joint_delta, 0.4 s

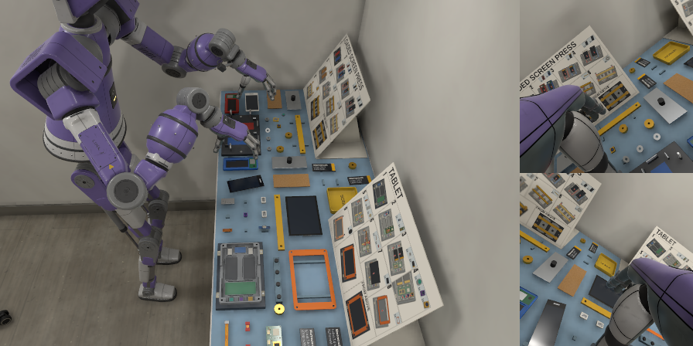R joints 46 41 -38 128 30 -97 50, 432 -154 219, 0 0 -100, 100 0 0, 96, tips 15 -12 123, 21 106 124, 4 106 125, -13 107 122. L joints 40 20 -25 115 15 -99 31, 481 131 203, 0 0 -100, -100 0 0, 96, tips 15 12 123, 21 -106 124, 4 -106 125, -13 -107 122. Torso joints 527. Base. Camera 526 -1068 1112, -2 68 -74, 100 3 0

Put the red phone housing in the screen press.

R499501501500501501500500 L501499499499500500500500t500500500 B507485542
